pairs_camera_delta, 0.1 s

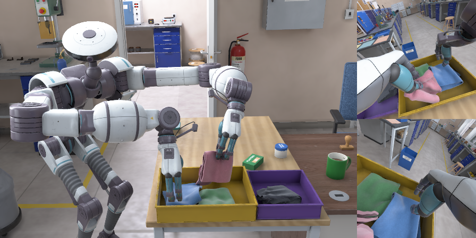R -3 251 1212, 13 90 41, -8 42 -90, 36, tips 22 30 153, 29 86 155, 5 86 155. L 155 129 1283, -26 90 34, -5 -37 93, 4, tips 26 -40 155, 29 -65 156, 6 -63 153. Base. Camera 757, -3 -93 -37

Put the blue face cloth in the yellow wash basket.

R: position x=-3 y=-16 z=-3 rotation rx=-1.4 ry=-0.2 rz=-2.0 grip=+1 thumb thumb_x=+0 thumb_y=-1 thumb_z=+0 index index_x=+0 index_y=+0 index_z=+0 middle middle_x=+0 middle_y=+0 middle_z=+0 | L: position x=+0 y=+0 z=+0 rotation rx=+0.1 ry=+0.1 rz=+0.0 grip=-4 thumb thumb_x=+0 thumb_y=-36 thumb_z=-14 index index_x=-1 index_y=+23 index_z=-10 middle middle_x=+1 middle_y=+7 middle_z=-3 | base forward=+0 left=+0 turn_left=+0.0
